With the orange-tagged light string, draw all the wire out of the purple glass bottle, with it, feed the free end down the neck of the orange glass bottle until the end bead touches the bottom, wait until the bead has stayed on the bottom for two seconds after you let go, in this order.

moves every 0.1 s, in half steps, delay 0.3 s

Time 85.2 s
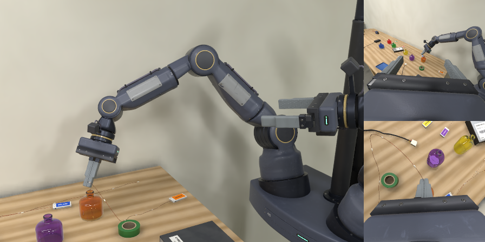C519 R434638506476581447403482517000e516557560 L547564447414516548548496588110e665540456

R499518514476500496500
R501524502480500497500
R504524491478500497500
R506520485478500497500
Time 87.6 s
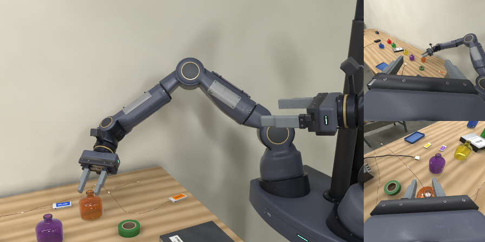C519 R434644509480554418402497522040e509571578 L547564447414516547548496588110e665540456

hold
hold
hold
hold
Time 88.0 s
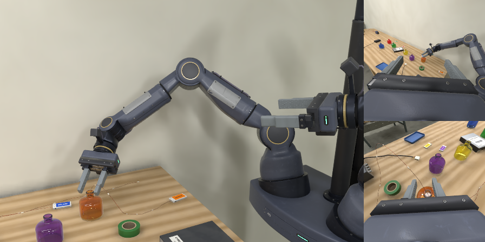C519 R434644509480554418402497522040e509571578 L547564447414516547548496588110e665540456

hold
hold
hold
hold
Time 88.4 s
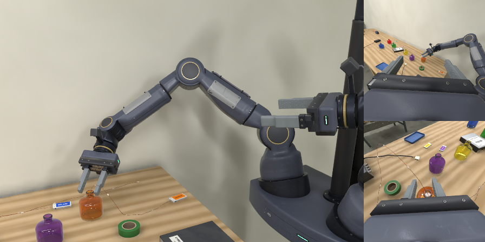C519 R434644509480554418402497522040e509571578 L547564447414516547548496588110e665540456

hold
hold
hold
hold
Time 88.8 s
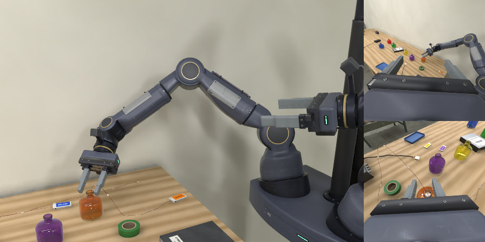C519 R434644509480554418402497522040e509571578 L547564447414516547548496588110e665540456

hold
hold
hold
hold
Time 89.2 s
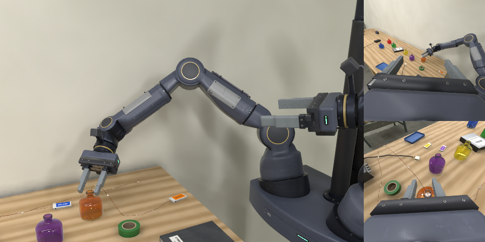C519 R434644509480554418402497522040e509571578 L547564447414516547548496588110e665540456

hold
hold
hold
R506490516506500500500
